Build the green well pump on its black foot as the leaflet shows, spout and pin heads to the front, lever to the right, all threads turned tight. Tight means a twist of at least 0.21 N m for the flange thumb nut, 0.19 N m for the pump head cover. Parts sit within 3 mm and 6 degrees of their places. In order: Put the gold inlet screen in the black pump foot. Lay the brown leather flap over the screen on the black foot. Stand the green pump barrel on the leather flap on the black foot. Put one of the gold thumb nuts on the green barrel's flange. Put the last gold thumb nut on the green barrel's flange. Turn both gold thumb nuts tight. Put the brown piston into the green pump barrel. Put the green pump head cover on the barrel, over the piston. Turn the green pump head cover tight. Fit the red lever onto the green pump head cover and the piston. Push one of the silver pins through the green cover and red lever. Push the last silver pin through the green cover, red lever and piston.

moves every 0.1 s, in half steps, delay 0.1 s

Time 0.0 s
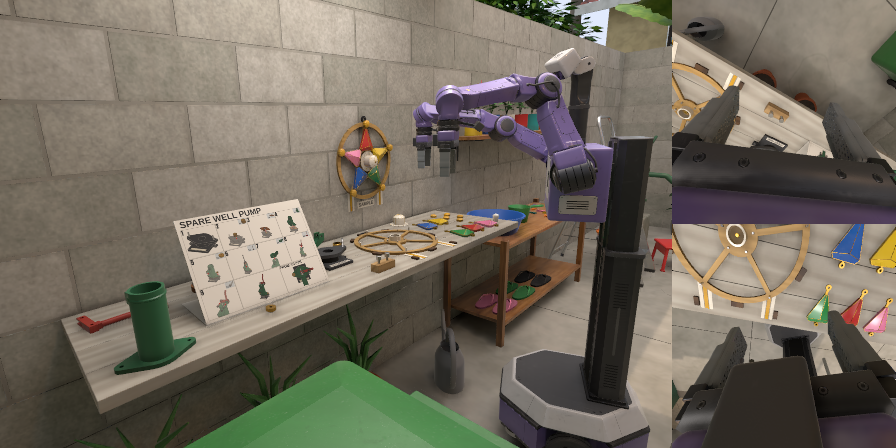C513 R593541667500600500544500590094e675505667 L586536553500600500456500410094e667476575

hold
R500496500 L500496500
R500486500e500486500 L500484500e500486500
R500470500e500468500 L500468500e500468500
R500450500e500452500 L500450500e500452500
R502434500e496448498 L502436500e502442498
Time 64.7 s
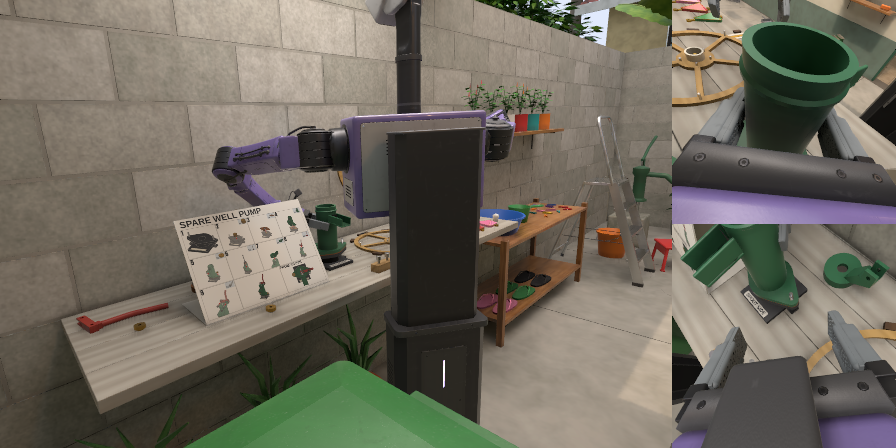C513 R527574613424564487483500598094e636501587 L490582599596529495495500400076e422519534

hold
hold
hold
hold
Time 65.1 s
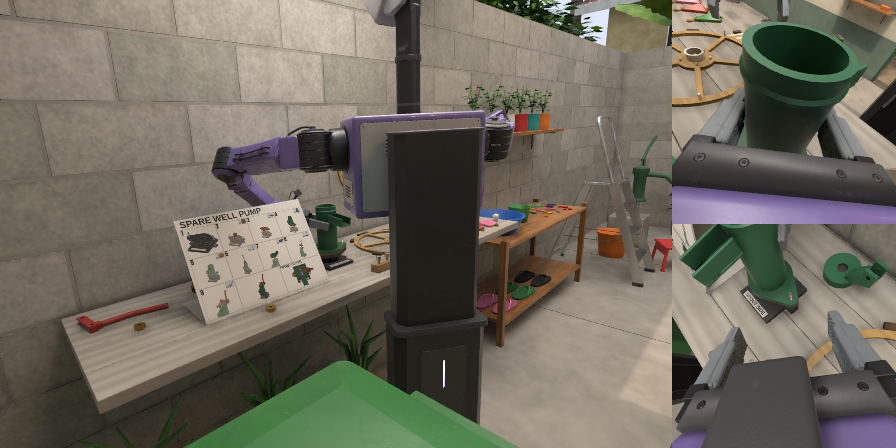C513 R527575613425564486483500598094e636501587 L489582599596529495495500400076e421518534

hold
L500498497
L500502497
hold
L502510497500500503518
hold
L501508498502500501500
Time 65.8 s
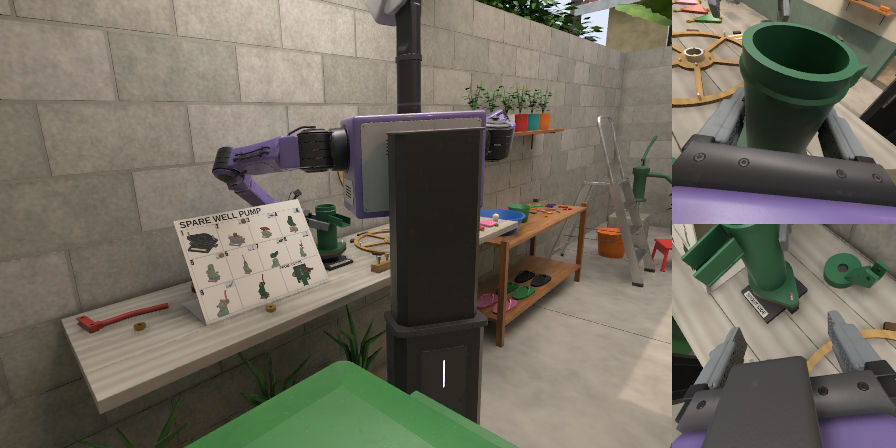C513 R527574613424564487483500598094e636501588 L490582599596529495495500400094e422519534

hold
hold
hold
hold
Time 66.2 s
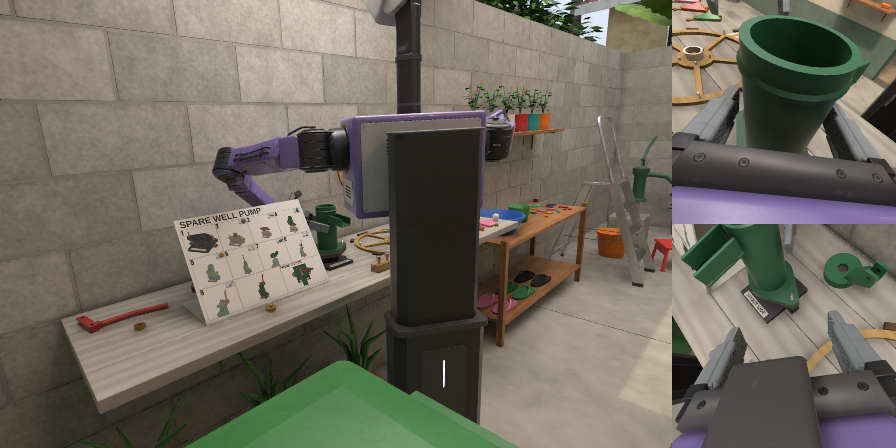C513 R527574613424564486483500598094e636501588 L490583598596529495495501400094e422519534

hold
L500502500
L497504500
hold
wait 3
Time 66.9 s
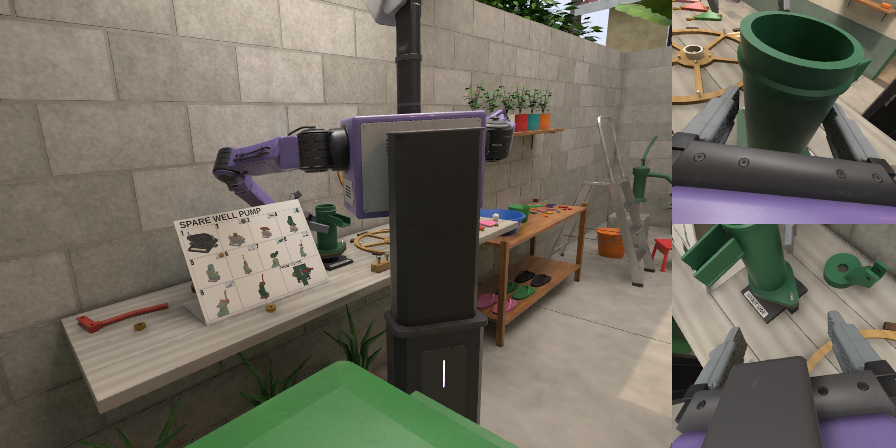C513 R527574613424564487483500598094e636501588 L489584599596529495495501400094e422519535

L494498501
L487494501
L476488502
L466482503
L459480502
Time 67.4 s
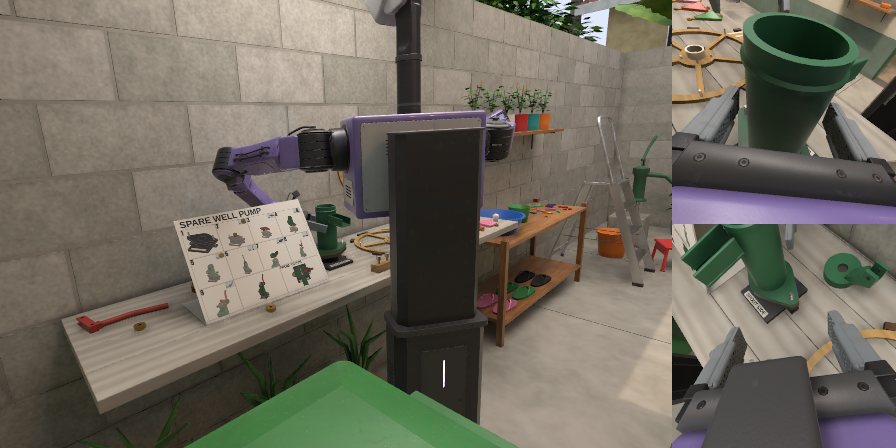C513 R527574613424564487483500598094e636501587 L486582599596529495495501400094e421519534

L459478502
L463482503
L473486503
L484492501
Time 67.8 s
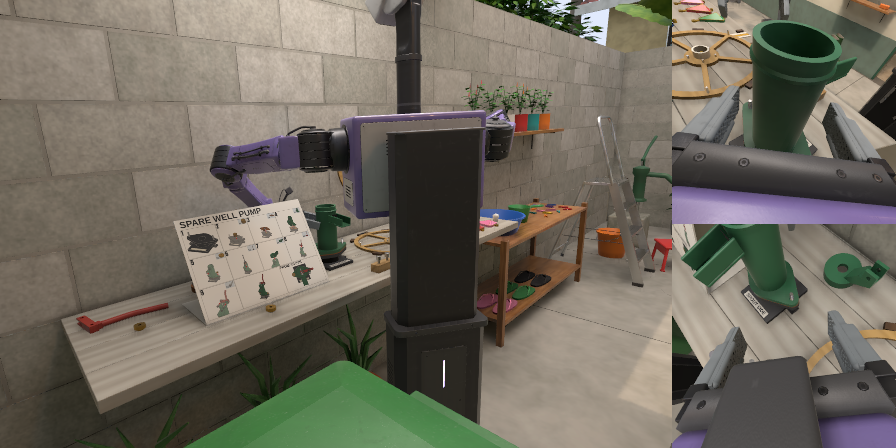C513 R527574613424564487483500598094e636501587 L480579599596529495495501400094e420517532

hold
hold
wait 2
Le503486507
Le507470517
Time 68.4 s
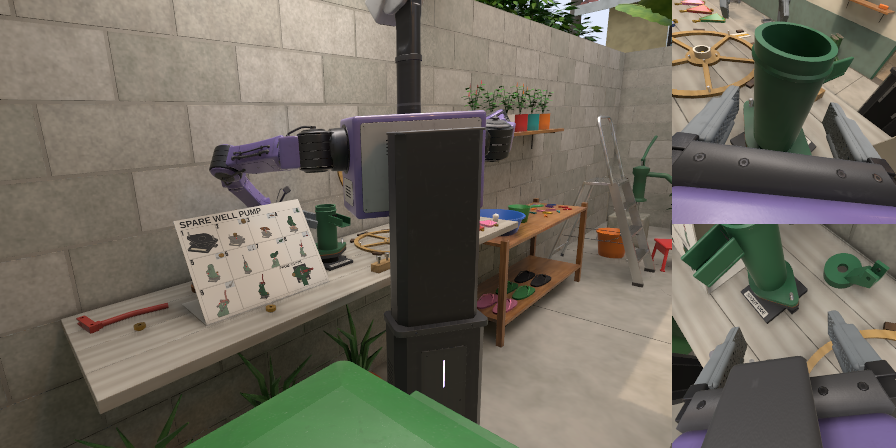C513 R527574613424564487483500598094e636501587 L479579599596529495495501400094e420517533

Le514454532
Re500500500 Le519446538
Le527442544
Le530444544
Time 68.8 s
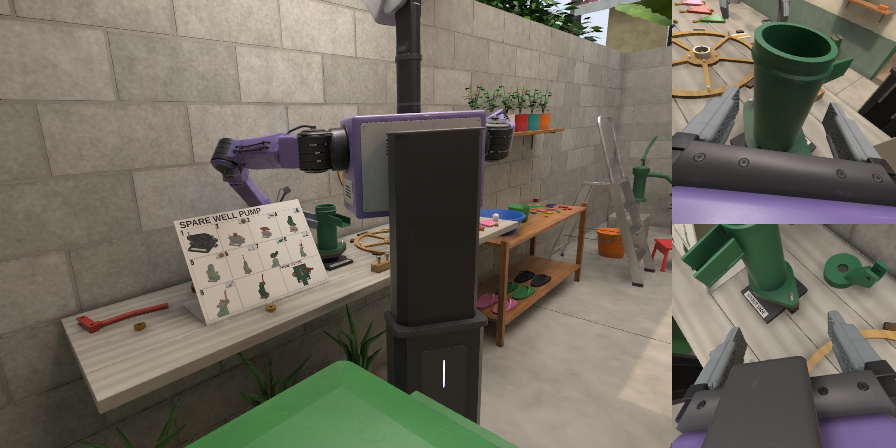C513 R527574613424564487483500598094e636501588 L480579599596529495494501400094e423509538

Le537446549
L497500500e543448550
Le549450552
Le555454554
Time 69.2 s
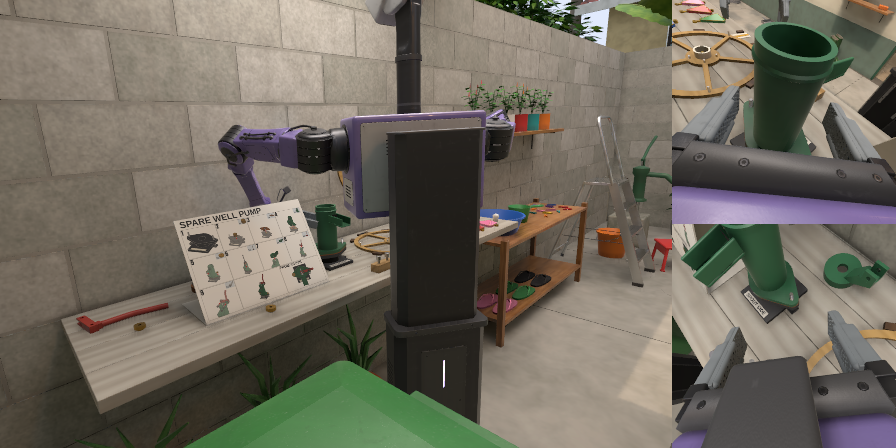C513 R527574613424564487483500598094e636501588 L480579599596528495494501400094e429501546

L499498502e555460550
Le540476536
hold
hold
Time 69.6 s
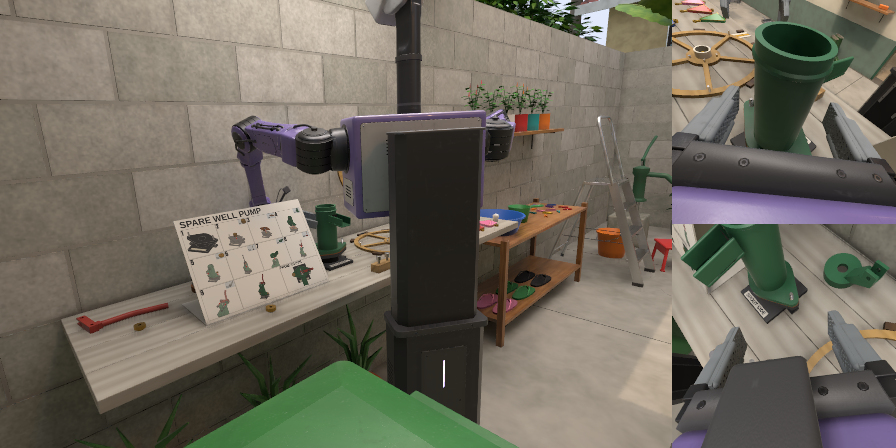C513 R527574613424564486483500598094e636501587 L479579599596529495495501400094e436496552

hold
hold
hold
L487496493500496503500
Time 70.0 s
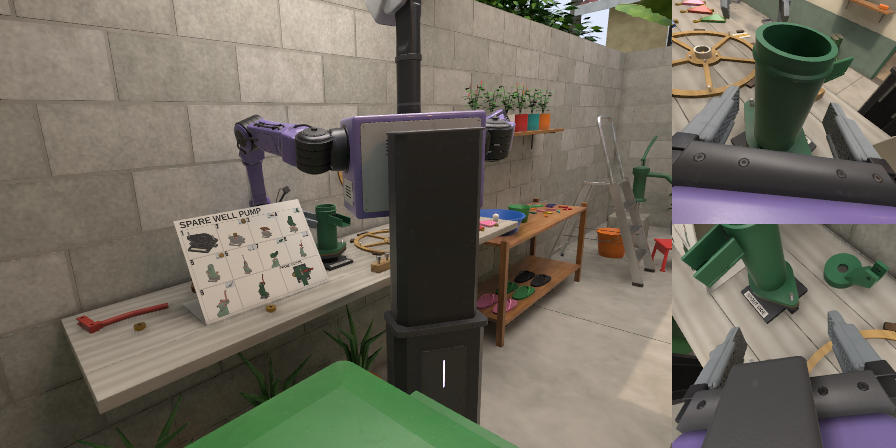C513 R527574612425564487483500598094e636501588 L479579599596529495494501400094e436496552

L471490486499492504500
L440480474499484504500
L412470461498476506500
L383460447499468509500e452442413
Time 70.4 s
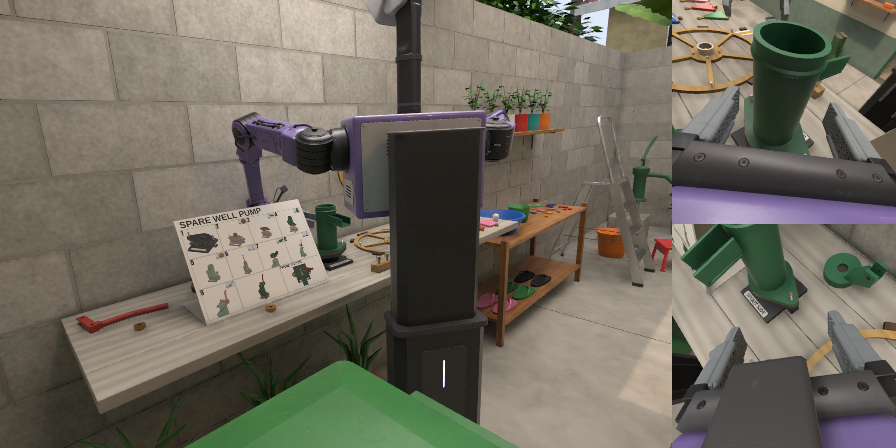C513 R527574613424564486483500598094e636501587 L474577597595531500500500400094e432492547

L362454438499462512460e452436399
L352450432498458513460e458436391
L348448430496456512461e468440391
L345448428495454511500e479444396
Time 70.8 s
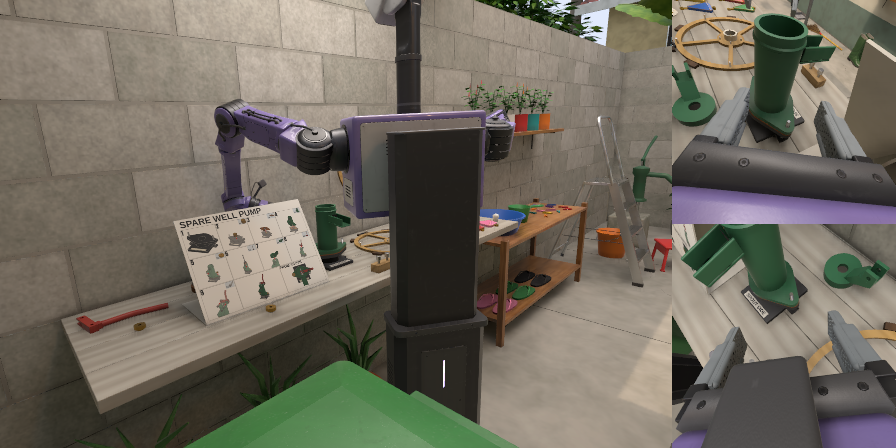C513 R527574613424564486483500598094e636501588 L453570588591537519520500402054e425482530

L343448427495452511500e489448406
L342450425493448513500e499450416
L342450425492446514500e512450439
L340452424491442513500e523452472
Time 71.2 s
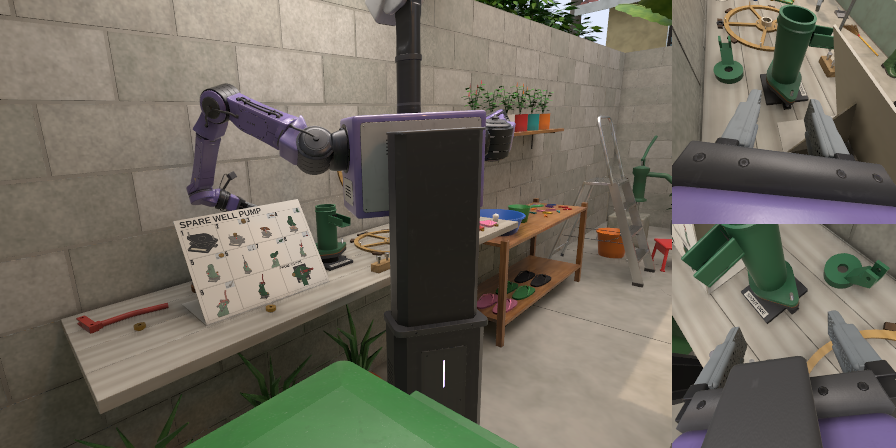C513 R527574613424564486483500598094e636501588 L428562577580543541546500411050e425473517

L339450423488438513500e527456490
L336452419487434515500e528462503
L336452416485430514500e524470508
L335456411482422514500e520476510
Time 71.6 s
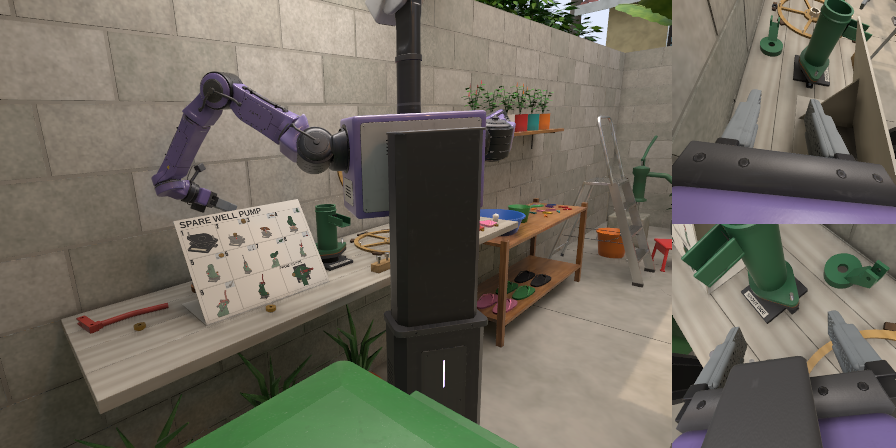C513 R527574613424564486483500598094e636501587 L403555564559552562573498431050e429467515

L336460406479414512500e519478504
L336466399475404511500e522476504
L342474391471396509500e523478509
L353486382469394505500e520484517
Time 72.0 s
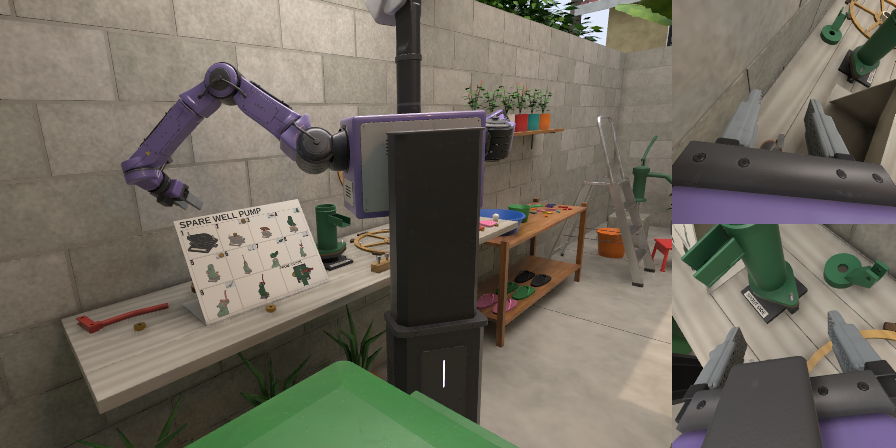C513 R527574612424564486483500598094e636501587 L378550549524562575596497472050e431464516

L370502372470396503500e512494521
L397524366474412501500e495510514
L422548362480432500500e477526498
L453576363487458501500e459542475
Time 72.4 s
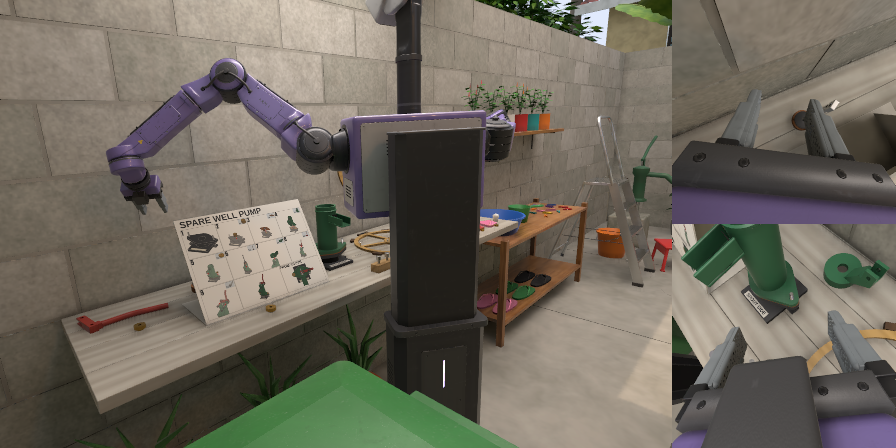C513 R527574613424564486483500598094e636501587 L358551530485574566597498525050e431464517

L478600366e448556455
L502620374e444568445
L518632382
L528640392
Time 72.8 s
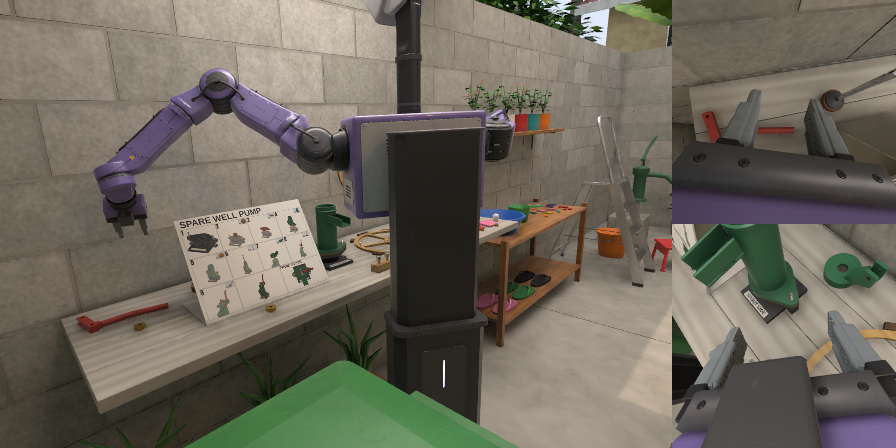C513 R527574613424564487483500598094e636501587 L354564511477576561593499537050e425471512

L534644399498500503500e450600447
L532644407e457606450
L528640417e466608448
L520626435499500502500
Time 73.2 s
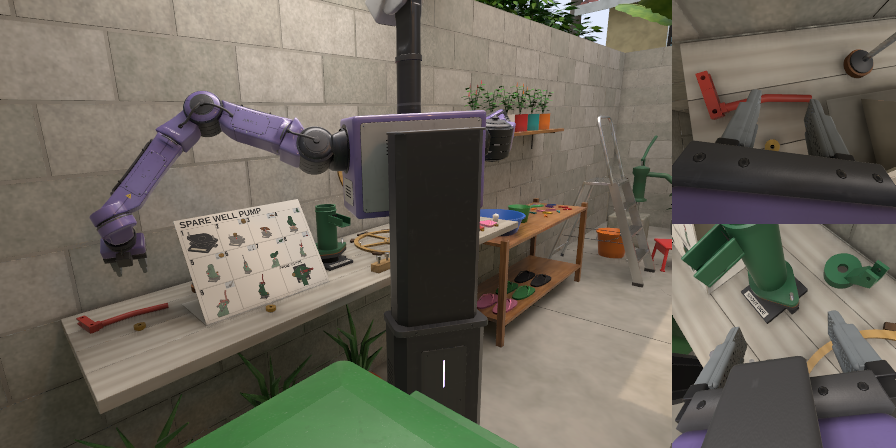C513 R527574613424564487483500598094e636501587 L359589493476576560593500537050e415490500

L515606452
L508578471
L505552486
L501530496
